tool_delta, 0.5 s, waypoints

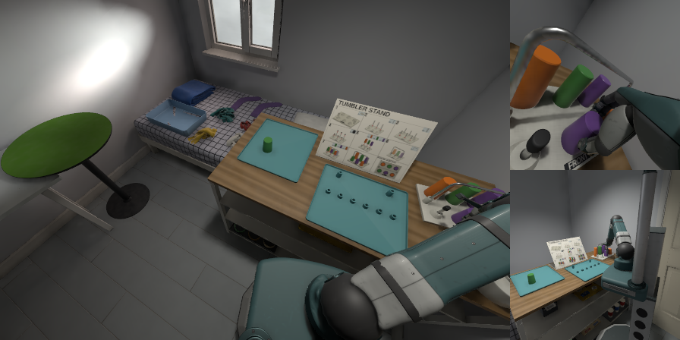R 860 686 303, 18 98 9, 91 -20 35, 44, tips 15 16 124, 24 75 125, 7 74 125. Base. Camera 765, 0 79 61, 100 0 0

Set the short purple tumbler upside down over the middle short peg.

R500500500500500500518t500492500i500510500m500510500 B501500500
